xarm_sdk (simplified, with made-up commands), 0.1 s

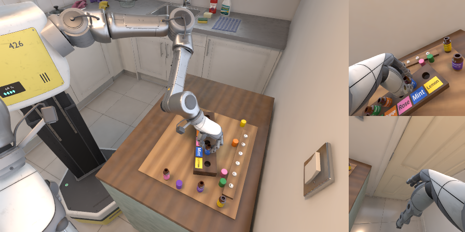R 661 -26 326, 0 0 -100, 100 0 0, 104, tips 9 -10 133, 25 112 135, 7 113 135, -11 113 131. L 621 434 80, 5 -1 -100, -79 -62 -3, 15, tips 16 -33 134, 27 -64 136, 7 -64 135, -11 -46 60. Base. Camera 843 67 699, -52 44 -73, 64 77 0
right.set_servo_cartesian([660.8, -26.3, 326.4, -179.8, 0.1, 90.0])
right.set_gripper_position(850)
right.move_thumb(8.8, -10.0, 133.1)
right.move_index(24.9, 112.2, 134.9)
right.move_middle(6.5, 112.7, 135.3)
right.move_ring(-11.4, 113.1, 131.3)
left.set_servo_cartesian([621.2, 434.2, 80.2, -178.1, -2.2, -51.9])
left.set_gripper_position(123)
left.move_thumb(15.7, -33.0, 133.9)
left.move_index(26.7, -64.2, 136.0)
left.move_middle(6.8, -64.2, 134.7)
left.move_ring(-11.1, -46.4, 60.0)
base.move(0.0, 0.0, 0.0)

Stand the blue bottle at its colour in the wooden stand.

right.set_servo_cartesian([660.6, -26.3, 326.6, -179.8, 0.1, 90.0])
left.set_servo_cartesian([621.9, 434.6, 72.1, -178.0, -2.3, -51.9])
left.set_gripper_position(1)
left.move_thumb(17.7, -52.9, 127.0)
left.move_index(23.8, -51.3, 131.3)
left.move_middle(6.5, -57.1, 131.6)
left.move_ring(-11.1, -45.9, 60.1)
base.move(-0.1, -0.2, 0.0)
